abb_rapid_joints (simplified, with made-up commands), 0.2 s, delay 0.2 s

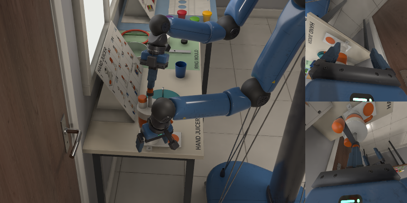R joints -29 23 89 14 -96 -40, 530 92 1056, 13 34 -93, -95 31 -2, 0. L joints 19 13 85 20 -94 -80, 522 288 945, 15 -30 -94, 89 45 0, 92. Torso joints 830. Base. Camera 510 1350 1984, 1 -78 -63, -100 -2 1
T_ROB_R: MoveAbsJ [-28.6,23.4,89.0,13.9,-96.0,-40.0], v10, fine, tool0;
T_ROB_R: g_MoveTo 0.0;
T_ROB_L: MoveAbsJ [18.9,12.6,84.9,19.7,-94.5,-79.9], v10, fine, tool0;
T_ROB_L: g_MoveTo 91.6;
Set_torso [829.8];
Set_base [0.0,0.0,0.0];

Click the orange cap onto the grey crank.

T_ROB_R: MoveAbsJ [-28.4,23.0,85.4,13.8,-93.7,-40.8], v80, fine, tool0;
T_ROB_R: g_MoveTo 0.2;
T_ROB_L: MoveAbsJ [18.7,13.4,83.7,19.6,-94.3,-79.8], v30, fine, tool0;
Set_torso [828.3];
